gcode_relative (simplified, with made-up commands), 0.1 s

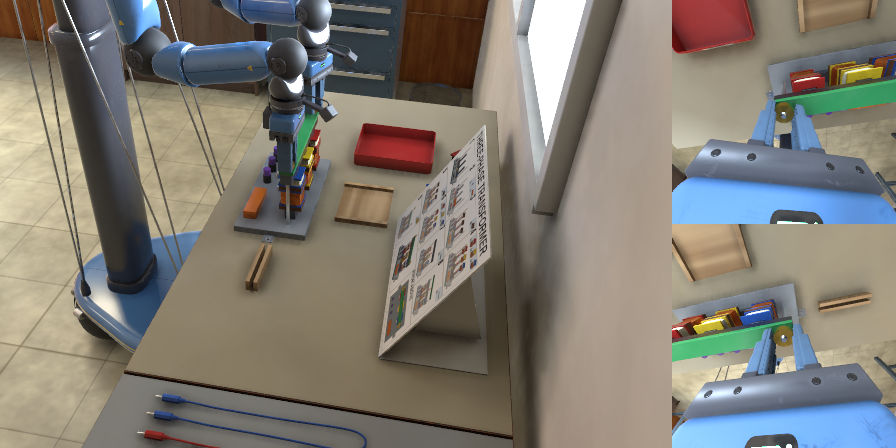R 455 -308 960, 0 0 -100, -2 -100 0, 27. L 457 -52 960, 1 -1 -100, -36 -93 1, 27. Base. Camera 716 -1419 1672, -11 79 -61, 99 17 4

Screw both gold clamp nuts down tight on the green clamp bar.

T1 G91 G1 X0.0 Y0.0 Z0.0 A0.0 B0.0 C0.0 S49.9
T2 G91 G1 X0.0 Y0.0 Z0.0 A0.0 B0.0 C0.0 S47.4
